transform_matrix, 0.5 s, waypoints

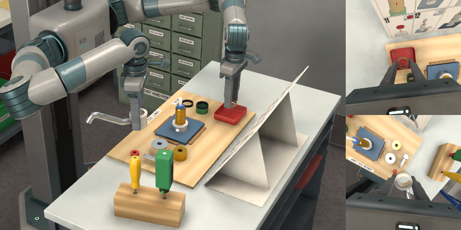R 537 -312 180, 2 1 -100, 39 -92 0, 53. L 661 90 76, -1 0 -100, 1 -100 0, 43. Camera 1344 -1508 1150, -42 72 -55, 86 51 1
right matrix: 0.919 0.394 0.018 0.537 0.394 -0.919 0.007 -0.312 0.020 0.000 -1.000 0.180; gripper: 0.053
left matrix: 1.000 0.012 -0.007 0.661 0.012 -1.000 0.000 0.090 -0.007 0.000 -1.000 0.076; gripper: 0.043

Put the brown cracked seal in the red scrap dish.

right matrix: 0.919 0.394 0.015 0.537 0.394 -0.919 0.003 -0.312 0.015 0.003 -1.000 0.180; gripper: 0.043
left matrix: 1.000 0.012 -0.004 0.661 0.012 -1.000 0.000 0.090 -0.004 0.000 -1.000 0.063; gripper: 0.033
